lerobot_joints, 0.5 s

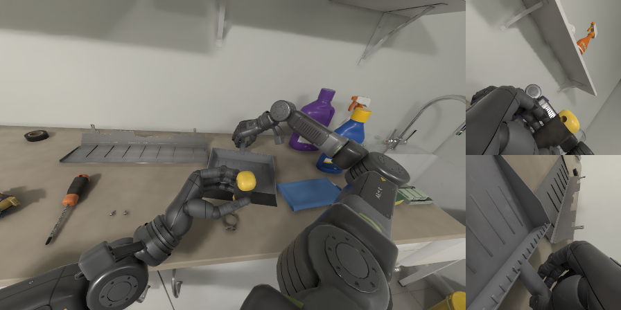R joints 105 104 -84 98 104 -61 -57, 406 -586 950, 27 -32 -91, 76 64 0, 15, tips 16 30 125, 22 62 125, 5 60 125, -12 59 122, -28 58 109. L joints 92 3 -97 115 -73 -27 -134, 211 -263 1084, -71 -70 11, -67 61 -42, 25, tips 16 -22 124, 22 -63 126, 4 -61 125, -12 -57 121, -27 -56 108. Torso joints 199. Camera 118 -76 1300, 44 -69 -57, -79 -60 11
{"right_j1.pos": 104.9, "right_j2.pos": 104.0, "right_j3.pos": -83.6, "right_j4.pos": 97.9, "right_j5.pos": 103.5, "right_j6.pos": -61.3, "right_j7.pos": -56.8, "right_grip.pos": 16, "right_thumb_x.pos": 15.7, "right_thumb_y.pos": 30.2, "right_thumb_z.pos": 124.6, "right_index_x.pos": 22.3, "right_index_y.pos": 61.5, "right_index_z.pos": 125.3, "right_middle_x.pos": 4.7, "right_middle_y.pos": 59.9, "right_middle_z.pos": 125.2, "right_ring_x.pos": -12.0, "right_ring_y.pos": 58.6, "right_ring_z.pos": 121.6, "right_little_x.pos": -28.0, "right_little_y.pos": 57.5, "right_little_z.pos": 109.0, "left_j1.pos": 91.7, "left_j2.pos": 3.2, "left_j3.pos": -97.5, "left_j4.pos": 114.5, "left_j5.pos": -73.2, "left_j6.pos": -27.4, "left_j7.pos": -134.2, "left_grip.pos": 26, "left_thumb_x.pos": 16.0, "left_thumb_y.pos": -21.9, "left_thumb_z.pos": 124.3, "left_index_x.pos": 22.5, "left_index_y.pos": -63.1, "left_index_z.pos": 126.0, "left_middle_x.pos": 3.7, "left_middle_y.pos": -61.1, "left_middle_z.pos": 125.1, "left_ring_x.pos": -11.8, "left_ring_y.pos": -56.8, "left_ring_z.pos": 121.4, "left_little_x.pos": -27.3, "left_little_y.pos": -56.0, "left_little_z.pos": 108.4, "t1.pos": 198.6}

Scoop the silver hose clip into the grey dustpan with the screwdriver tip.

{"right_j1.pos": 104.8, "right_j2.pos": 104.6, "right_j3.pos": -83.7, "right_j4.pos": 98.9, "right_j5.pos": 102.7, "right_j6.pos": -60.4, "right_j7.pos": -56.7, "right_grip.pos": 0, "right_thumb_x.pos": 18.6, "right_thumb_y.pos": 74.0, "right_thumb_z.pos": 102.5, "right_index_x.pos": 20.5, "right_index_y.pos": 41.4, "right_index_z.pos": 117.0, "right_middle_x.pos": 4.7, "right_middle_y.pos": 45.4, "right_middle_z.pos": 117.9, "right_ring_x.pos": -11.1, "right_ring_y.pos": 48.6, "right_ring_z.pos": 117.1, "right_little_x.pos": -27.9, "right_little_y.pos": 58.3, "right_little_z.pos": 109.0, "left_j1.pos": 88.6, "left_j2.pos": 3.3, "left_j3.pos": -99.1, "left_j4.pos": 112.5, "left_j5.pos": -80.0, "left_j6.pos": -27.4, "left_j7.pos": -130.5, "left_grip.pos": 10, "left_thumb_x.pos": 16.0, "left_thumb_y.pos": -65.9, "left_thumb_z.pos": 105.3, "left_index_x.pos": 19.5, "left_index_y.pos": -34.1, "left_index_z.pos": 113.0, "left_middle_x.pos": 5.0, "left_middle_y.pos": -48.4, "left_middle_z.pos": 119.1, "left_ring_x.pos": -10.9, "left_ring_y.pos": -49.5, "left_ring_z.pos": 118.3, "left_little_x.pos": -27.4, "left_little_y.pos": -56.1, "left_little_z.pos": 108.4, "t1.pos": 198.7}
